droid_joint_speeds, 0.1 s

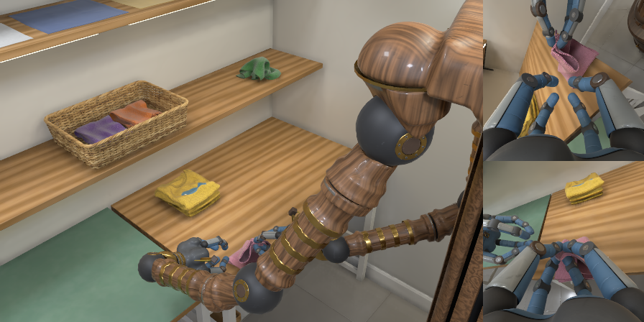R joints -36 -13 -11 89 -73 -36 -122, 553 69 111, 91 17 -37, -26 -46 -85, 4, tips 0 -13 180, 11 -2 179, -7 11 179, -16 1 182. L joints 55 29 -67 55 92 -82 -34, 622 194 104, 0 -88 -47, -97 12 -23, 34, tips 0 27 179, 27 0 179, 0 -27 179, -27 0 179. Torso joints 580. Base. Camera -220 915 1196, 59 -59 -55, -72 -70 -3

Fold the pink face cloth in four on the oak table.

[0.00, 0.00, 0.00, 0.00, 0.00, 0.00, 0.00, 1.00, 0.000, 0.000, 0.000, 0.000, 0.000, 0.000, 0.000, 0.000, 0.000, 0.000, 0.000, 0.000, 0.06, -0.04, -0.05, 0.10, -0.09, 0.02, 0.27, 0.81, 0.000, 0.017, 0.000, 0.017, 0.000, 0.000, -0.001, -0.021, 0.000, -0.021, -0.001, 0.000, 0.000, 0.000, 0.000, 0.00]
